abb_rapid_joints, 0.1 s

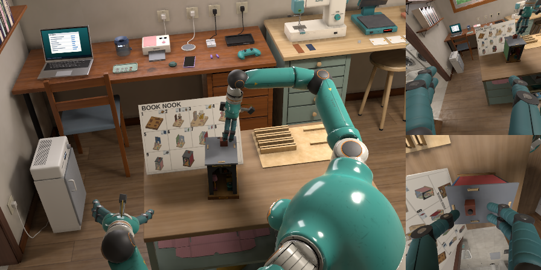R joints 110 77 -80 94 -71 85 100, 512 -262 1108, 15 12 -98, -53 84 2, 49, tips 0 -34 145, 12 32 147, -12 32 147. L joints 38 78 27 99 -68 81 -124, 464 361 1271, 62 -66 -43, -78 -56 -26, 126, tips 0 75 145, 12 -74 147, -12 -74 147. Torso joints 471. Base. Camera -247 941 2152, 47 -65 -59, -83 -55 -7
T_ROB_R: MoveAbsJ [110.3,76.9,-80.5,94.4,-71.2,85.3,99.8], vmax, fine, tool0;
T_ROB_R: g_MoveTo 49.1;
T_ROB_R: Set_thumb [0.0,-33.8,145.2];
T_ROB_R: Set_index [11.5,32.4,146.7];
T_ROB_R: Set_middle [-11.5,32.3,146.7];
T_ROB_L: MoveAbsJ [37.6,77.8,26.8,99.3,-68.3,81.3,-123.9], vmax, fine, tool0;
T_ROB_L: g_MoveTo 126.1;
T_ROB_L: Set_thumb [0.0,75.1,145.4];
T_ROB_L: Set_index [11.5,-74.1,146.5];
T_ROB_L: Set_middle [-11.5,-74.1,146.5];
Set_torso [470.8];
Set_base [0.0,0.0,0.0];

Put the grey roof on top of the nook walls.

T_ROB_R: MoveAbsJ [112.7,80.3,-78.8,99.2,-69.1,88.2,102.6], vmax, fine, tool0;
T_ROB_R: g_MoveTo 69.7;
T_ROB_R: Set_thumb [0.0,-43.3,145.1];
T_ROB_R: Set_index [11.5,42.4,146.5];
T_ROB_R: Set_middle [-11.5,42.3,146.5];
